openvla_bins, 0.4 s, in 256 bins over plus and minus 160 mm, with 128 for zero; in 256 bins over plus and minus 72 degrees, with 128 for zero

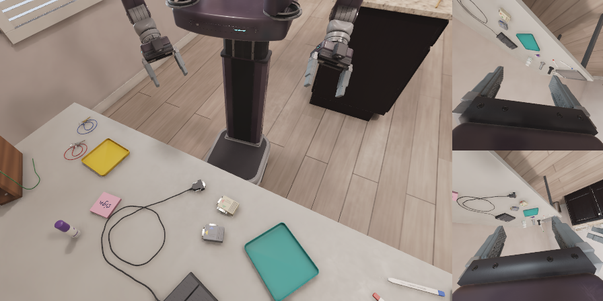R -188 -250 797, 45 89 11, 84 -46 28, 94. L 288 -186 689, -26 97 -3, 95 26 14, 94. Camera 750, -5 -61 -79

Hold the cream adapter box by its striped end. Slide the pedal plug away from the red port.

130 146 151 128 128 128 255 130 146 152 128 128 128 255
